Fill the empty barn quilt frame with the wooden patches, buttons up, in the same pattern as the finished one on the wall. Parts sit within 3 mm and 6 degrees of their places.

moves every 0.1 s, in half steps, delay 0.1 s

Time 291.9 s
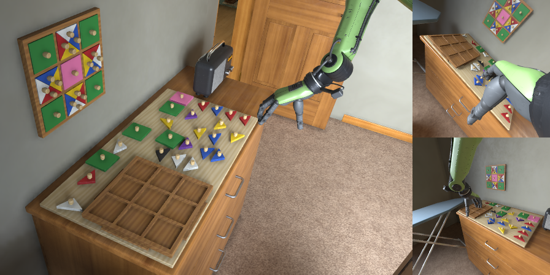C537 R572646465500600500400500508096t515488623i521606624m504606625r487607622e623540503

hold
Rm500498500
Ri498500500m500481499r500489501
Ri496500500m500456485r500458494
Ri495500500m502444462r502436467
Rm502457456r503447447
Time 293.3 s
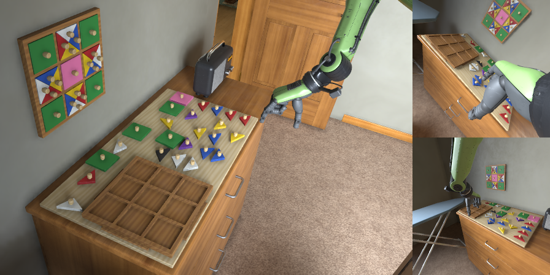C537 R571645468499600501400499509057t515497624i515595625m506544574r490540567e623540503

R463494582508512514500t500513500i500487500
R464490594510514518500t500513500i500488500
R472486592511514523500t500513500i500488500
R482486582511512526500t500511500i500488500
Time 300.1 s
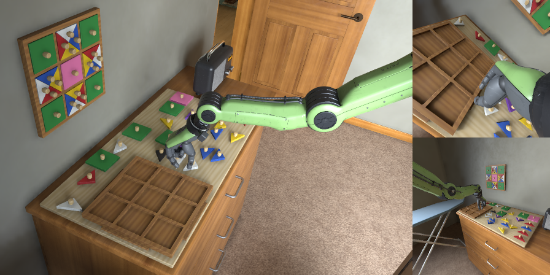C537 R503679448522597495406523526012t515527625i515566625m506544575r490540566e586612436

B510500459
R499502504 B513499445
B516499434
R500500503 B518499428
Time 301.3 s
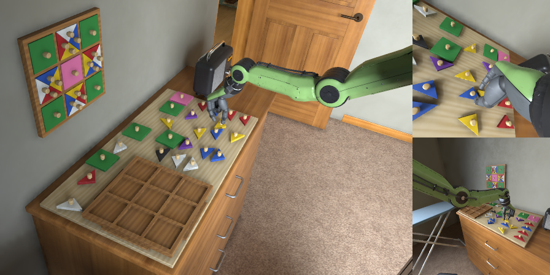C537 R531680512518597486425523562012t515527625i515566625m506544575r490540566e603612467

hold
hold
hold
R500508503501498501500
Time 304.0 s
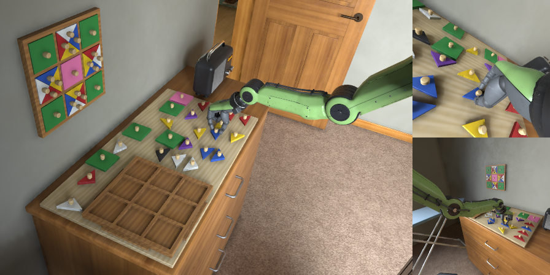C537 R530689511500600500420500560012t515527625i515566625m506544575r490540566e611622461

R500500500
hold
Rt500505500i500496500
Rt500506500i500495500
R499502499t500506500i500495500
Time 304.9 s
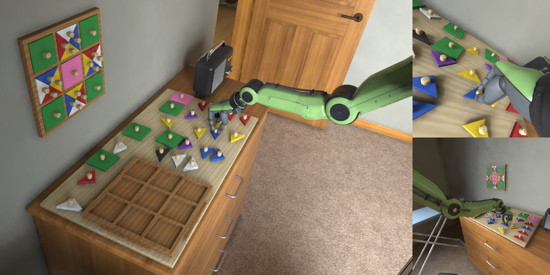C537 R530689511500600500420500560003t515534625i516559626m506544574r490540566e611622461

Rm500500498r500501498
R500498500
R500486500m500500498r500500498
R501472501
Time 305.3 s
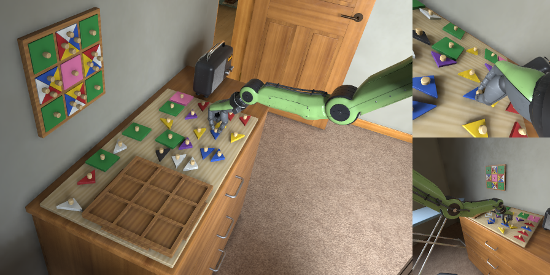C537 R530689511500600500420500560003t515534625i516560626m506544573r490541565e611622461

R514450509500506500500
R534438517499512499500
R565454532497522497500
R590480543494532494500
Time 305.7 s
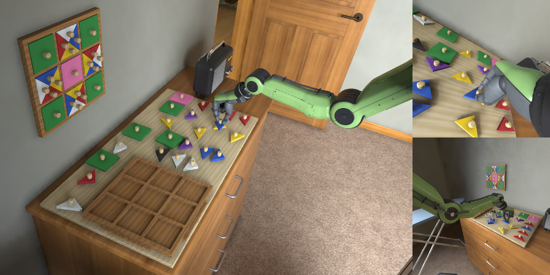C537 R535679513501600500423501564003t515534625i516560626m506544572r490540564e616624461

R604498552494538494500
R606498550496538496500
R609500547499538496500
R609498545500538497500
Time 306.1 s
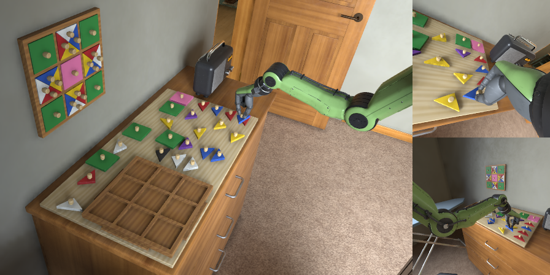C537 R559677524503600495445506583003t515534625i516560626m506544572r490540564e633629466

R610498543501538496500
R611498542503538497500
R611500542504538499500
R611502539506538500500
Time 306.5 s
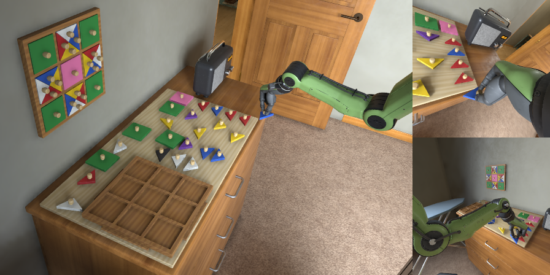C537 R578677532503600496466505594003t515534625i516560626m506544572r490540564e646630470

R610500535507536499500
R607498532508534500500
R593498526507530501500
R575500519507526501500
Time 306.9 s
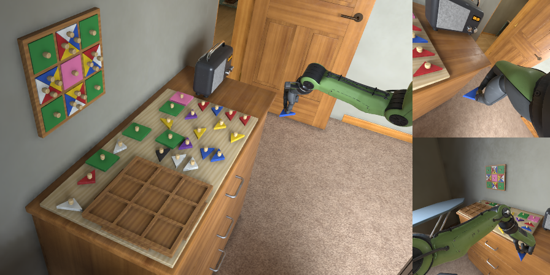C537 R600677539502600500491500600003t515534625i516560626m506544572r490540564e663627474

R551500512504518501500
R532498507503510500500
R516498504
hold
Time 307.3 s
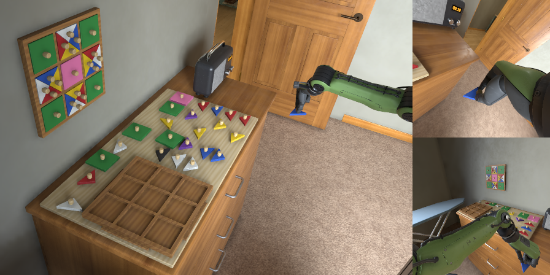C537 R610677541502600503502497600003t515534625i516560626m506544572r490540564e672624476

R500500500500500500500
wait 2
B500500505
B500500514
B500500526
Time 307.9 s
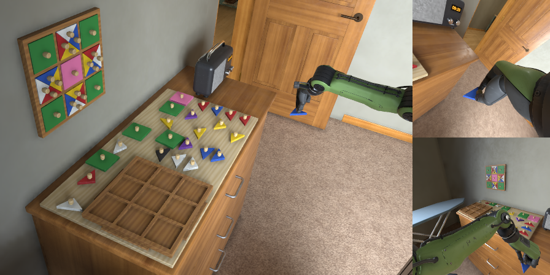C537 R609677541502600503502497600003t515534625i516560626m506544572r490540564e672624476

R497500500 B500500536
R496498499 B500500546
B500500555
B500500563
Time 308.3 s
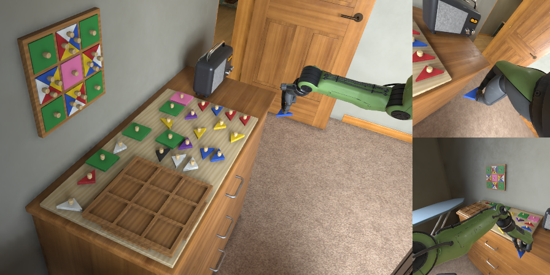C537 R592677536501600503491497600003t515534625i516560626m506544572r490540564e663624478

R499500499 B500500569
B500500575
Rt501502499m500500499 B500500580
R499500499 B500500583
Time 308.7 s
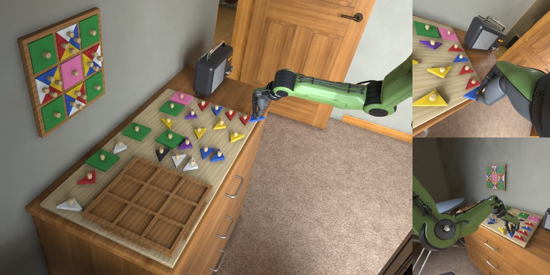C537 R562677521501600503471497596003t515534625i516560626m506544572r490540564e645624479

B500500585
B500500585
B499500585
B499500582
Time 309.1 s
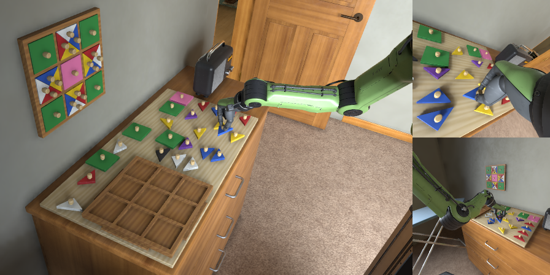C537 R532677497500600503449497586003t515534624i516560626m506544571r490540564e622624475

B500500579
B500500574
B500500568
R500500500 B500500560
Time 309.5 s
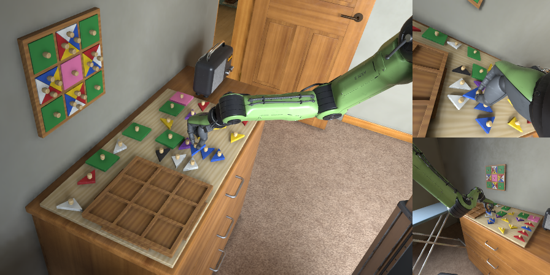C537 R510677468499600503431497573003t515534624i516560626m506544571r490540564e602624467

B500500552
R501500501 B500500543
B500500533
R501500501 B500500522
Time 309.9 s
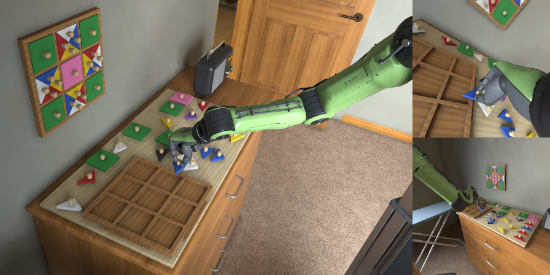C537 R499677448499600503422497562003t515534624i516559626m506544571r490540564e590624459

B500500511
R501500501
hold
hold
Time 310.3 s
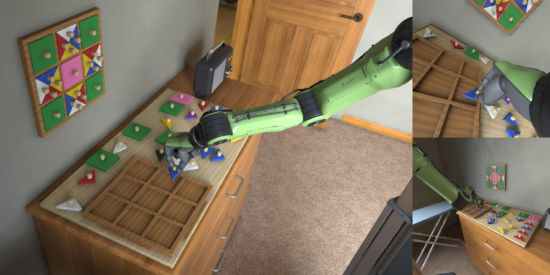C537 R498677444498600503420497560003t515534624i516559626m506544571r490540564e587624457

hold
hold
R500500494500498500500
R499502487500494500500
R497508483499492499500
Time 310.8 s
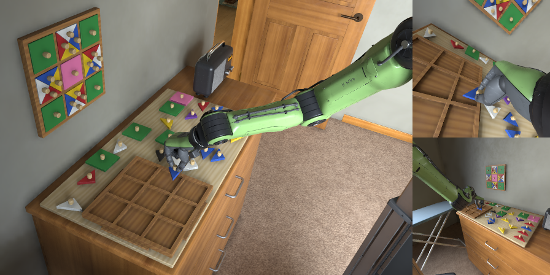C537 R498678443499600503419497559003t515534624i516559626m506544571r490540564e587624457

R497516483499492499500
R497516489499494499500
R499514496
hold
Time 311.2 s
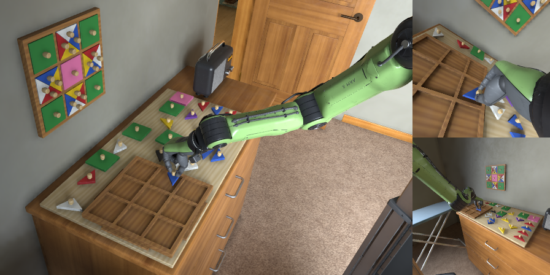C537 R497680441499600502417498555003t515534624i516559626m506544571r490540564e587625455

hold
R501500499
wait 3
R499510499500498500500
R497520497497498500500
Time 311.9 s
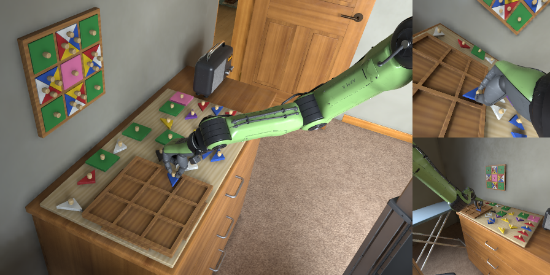C537 R497681441499600502416499555003t515534624i516559626m506544571r490540564e587625454

R497524497
R499522499497500500500
R500516500
R503512500
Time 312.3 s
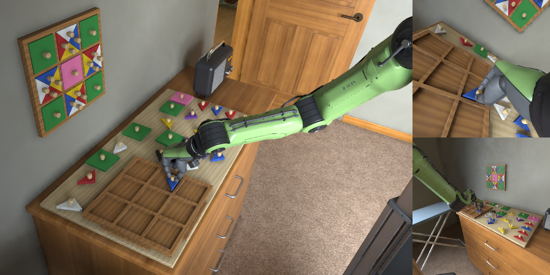C537 R497685440500600500416500554003t515534624i516559626m506544571r490540564e587626453

R503508500
R501504499500500500500
R501502499
hold
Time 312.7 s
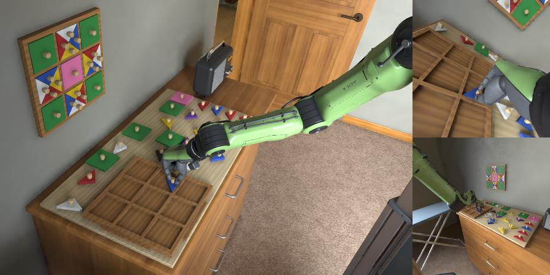C537 R497687440500600499416500554003t515534624i516559626m506544571r490540564e588627452

hold
hold
R500498500t499501500i500499500
Rt499500500i500499500
R500496500t500498500i500502500
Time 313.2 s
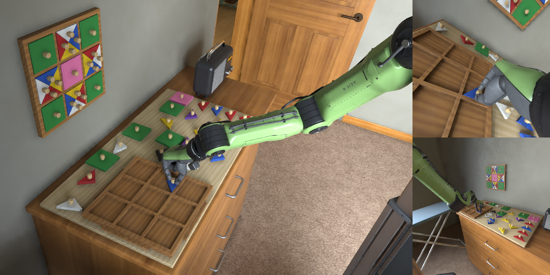C537 R497687440500600499416500554003t515534624i516560626m506544571r490540564e588627452

R501496499t501497500i500503500
R501488499t500496500i499505500
R500480500501502501500t500496500i499506500m500500501r500500501
R498466513503510500500m500500502
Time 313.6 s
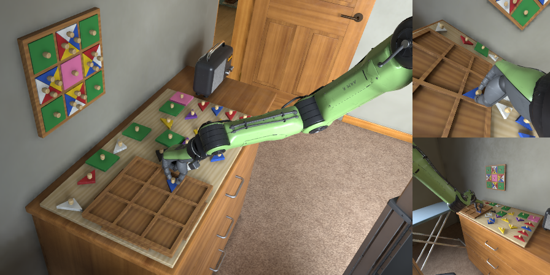C537 R497686440500600500416500554007t516531624i516562626m506544571r490540564e588627453

R500462525503518500500t500498500r500500502
R497470540503528500500i500501500
R500490551501534499500m500500501
R500498557501536499500
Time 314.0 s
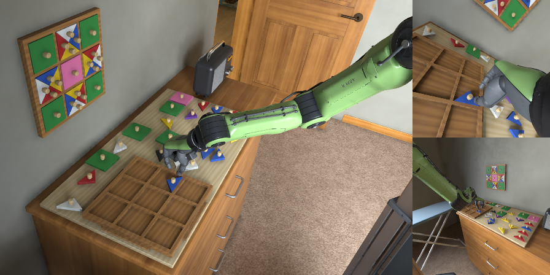C537 R497680445499600502423499564012t515528624i515566626m506544573r490540565e586624455

R501500555501536499500
R501498555503538500500
R502498557501538501500
R505498554503536503500
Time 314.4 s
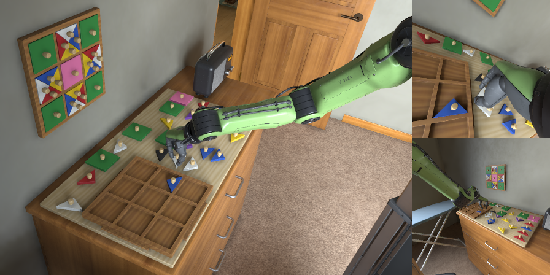C537 R497680456501600502442499581012t515528624i515566626m506544574r490540566e582622457

R508498551504532501500
R507498544504528501500
R504498535501522501500
R503498523501516501500
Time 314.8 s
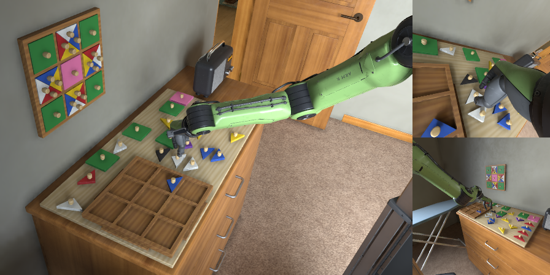C537 R498680466500600504463496593012t515528624i515566626m506544574r490540566e580620458

R503498514501510501500
hold
R503500503
hold
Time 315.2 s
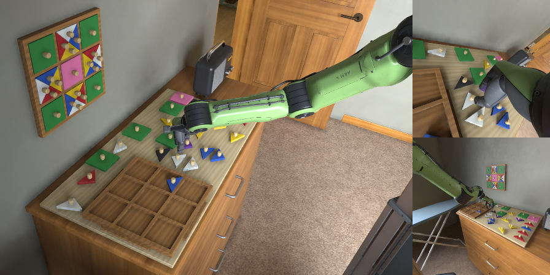C537 R498679470499600505470495595012t515528624i515566626m506544574r490540566e579619458

hold
R501510499
R501522499497498500500
R501536499496496499500
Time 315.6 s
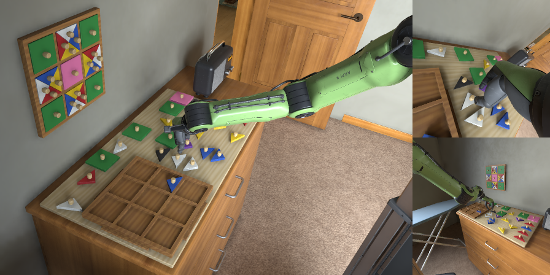C537 R498680470499600505470495595012t515528624i515566626m506544574r490540566e579619458

R500542500496496499500
R501536501496498499500
R500522500497498500500
R500510500
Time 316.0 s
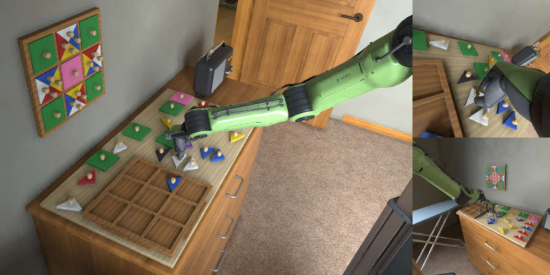C537 R499688470500600501468499595012t515528624i515566626m506544574r490540566e579621456

hold
R500500500
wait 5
R500500497
hold
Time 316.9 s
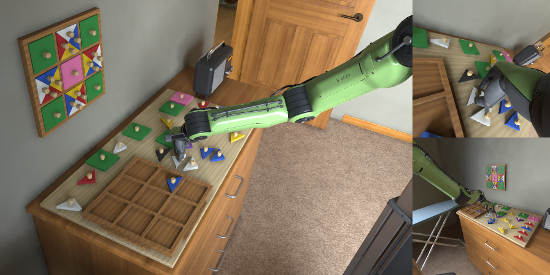C537 R499689470500600501467499595012t515528624i515566626m506544574r490540566e578621455

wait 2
Rt500505500i501494500
R499502499500500500500
Rt500505500i501494500
Rt500505500i500494500
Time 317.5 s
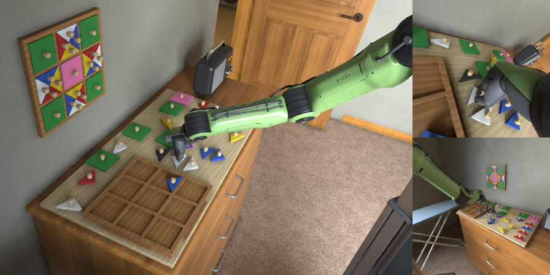C537 R499689469500600500467500595007t515531624i516562626m506544574r490540566e578621455

Rt500504500i500494500
Rt500502500i500497500
Rt500502499i501497498m500499499
R500498500r500500499
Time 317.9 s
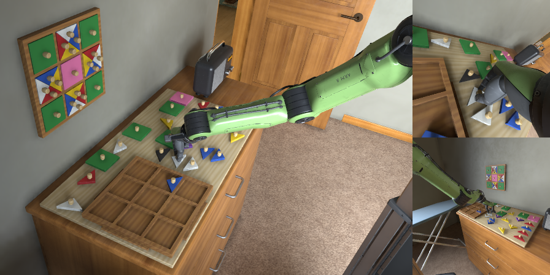C537 R498689469500600500467500595003t515533625i516559627m506544574r490540566e578621455

R500488500t500502499m500500498r500500498
R501472499504502501500
R506452497506508500500
R510442496506518500500
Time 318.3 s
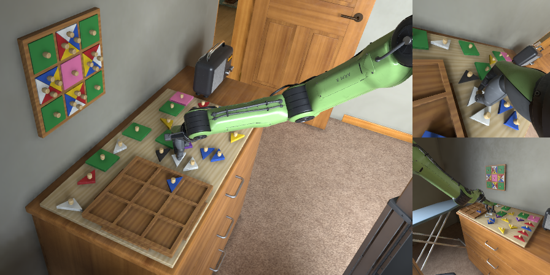C537 R498687469500600501468499595003t515533624i516559625m506544572r490540564e579621456

R516454493503528500500
R521474490501536501500
R524490487499538501500
R524496487500538500500
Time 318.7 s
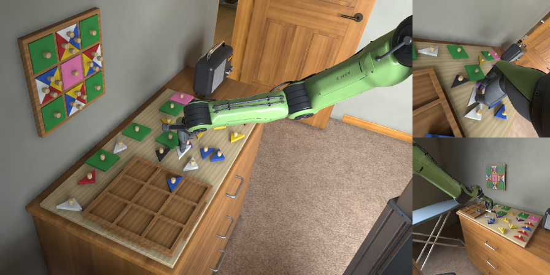C537 R502678468500600504485496599003t515533624i516559625m506544572r490540564e578620457

R521498490500532500500
R517498492500526500500
R513500493500518500500
R509500494500512500500
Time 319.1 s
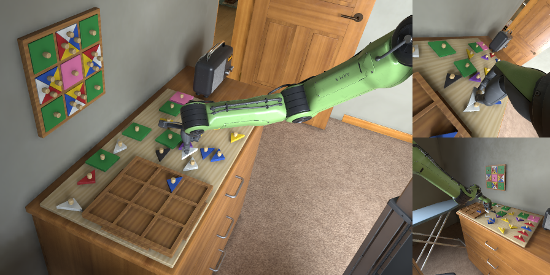C537 R506677466500600504508496600003t515533624i516559625m506544572r490540564e576620454

hold
hold
hold
B498500504
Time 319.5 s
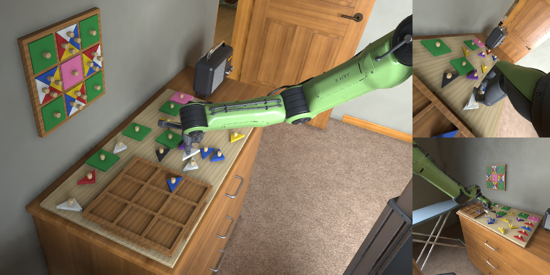C537 R507677465500600504514496599003t515533624i516559625m506544572r490540564e576621453

B494500515
B487500530
R501498499 B480499546
B474499559
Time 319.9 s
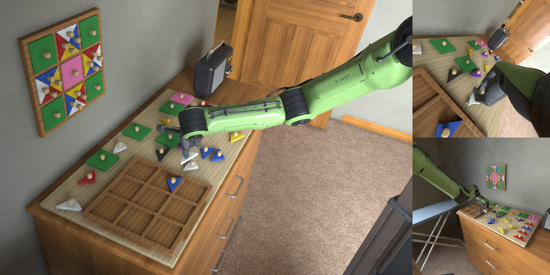C537 R505678459500600504508496600003t515533624i516559625m506544572r490540564e575621451

B470498569
R501498499 B468498574
B467498576
B468498572
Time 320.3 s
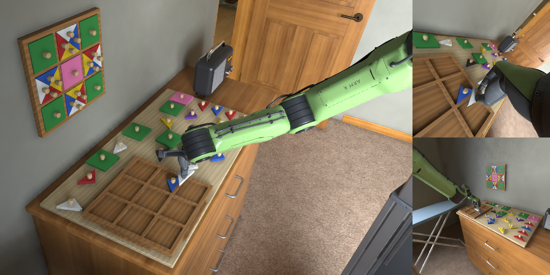C537 R504677436499600504488496599003t515533624i516559625m506544572r490540564e574621442

B470498567
B474498558
B480499545
R499502501 B487499529
